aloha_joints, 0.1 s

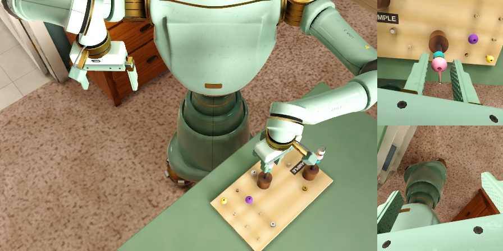R joints 141 50 -98 105 -107 135 -172, 407 -244 350, 0 0 -100, 0 -100 0, 110. L joints 97 37 -81 101 128 -117 -40, 501 159 140, 3 -2 -100, 60 -80 4, 31. Torso joints 298. Camera 945 10 1020, -53 -7 -84, -6 100 -5
[1.687, 0.649, -1.422, 1.763, 2.234, -2.046, -0.701, 0.29, 2.465, 0.876, -1.715, 1.841, -1.867, 2.350, -3.003, 1.00, 0.298]

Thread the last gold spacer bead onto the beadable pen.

[1.717, 0.653, -1.421, 1.659, 2.348, -2.122, -0.806, 0.26, 2.464, 0.872, -1.714, 1.840, -1.867, 2.350, -3.000, 1.00, 0.298]
